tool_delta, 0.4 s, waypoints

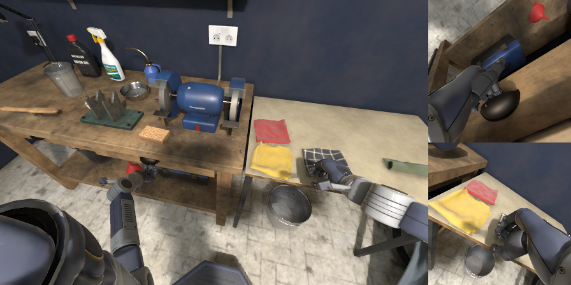R 343 518 300, -9 97 24, 20 -22 95, 24, tips 15 27 125, 21 66 126, 4 67 125, -13 66 121, -27 69 109. L -313 662 477, 12 0 99, 0 -100 0, 0, tips 64 -96 80, 20 -32 102, 6 -35 100, -9 -34 98, -22 -30 73. Base. Head 12 48. Camera 1407, 0 74 67, 100 0 0

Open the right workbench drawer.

R499499500500500500501t500500499i500501500m500501500l500500500 L502500485500500499500t500500500i499500497m498500497r501503495l500501500 B500500500 E500500
